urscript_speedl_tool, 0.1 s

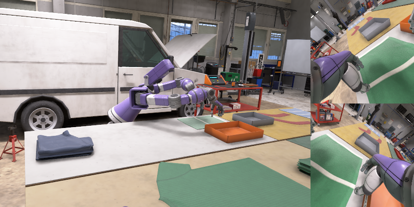R 526 510 1990, 0 100 0, 90 0 44, 55, tips 15 12 125, 21 82 126, 4 82 126, -13 83 121. L 422 510 2197, 1 100 0, -89 0 -45, 55, tips 15 -12 124, 21 -82 126, 4 -82 125, -13 -82 122. Base. Camera 615, 1 22 98, 100 -5 0

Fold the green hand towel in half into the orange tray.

speedl(in_tool([0.032, 0.030, 0.139, 0.00, 0.00, -0.06]), a=5) # right
rq_move(109) # right
set_thumb([0.000, 0.000, 0.000]) # right
set_index([0.000, 0.000, 0.000]) # right
set_middle([0.000, 0.000, 0.000]) # right
set_ring([0.000, 0.000, 0.000]) # right
speedl(in_tool([-0.043, -0.015, 0.141, -0.01, -0.03, -0.09]), a=5) # left
rq_move(109) # left
set_thumb([0.000, 0.000, 0.000]) # left
set_index([0.000, 0.000, 0.000]) # left
set_middle([0.000, 0.000, 0.000]) # left
set_ring([0.000, 0.000, 0.000]) # left
set_base([0.000, 0.000, 0.00])
